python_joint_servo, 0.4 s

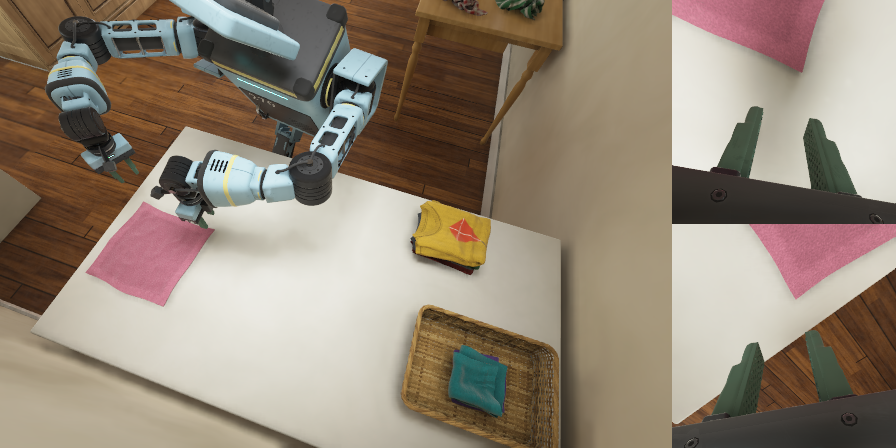R joints 128 51 -100 100 96 -87 -23, 520 -281 141, -1 0 -100, 95 -31 0, 37. L joints 124 12 -96 83 96 -86 -5, 525 10 127, -1 0 -100, -97 -24 0, 36. Torso joints 393. Base. Camera 776 510 969, -43 -17 -88, -45 89 5
right.servo_j([2.243, 0.888, -1.748, 1.753, 1.682, -1.525, -0.406])
right.gripper.move(0.037)
left.servo_j([2.156, 0.201, -1.676, 1.446, 1.683, -1.500, -0.093])
left.gripper.move(0.036)
torso.move(0.393)
base.move(0.000, 0.000, 0.000)

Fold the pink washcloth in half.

right.servo_j([2.198, 0.845, -1.740, 1.689, 1.659, -1.505, -0.645])
left.servo_j([2.119, 0.151, -1.680, 1.390, 1.659, -1.481, -0.202])
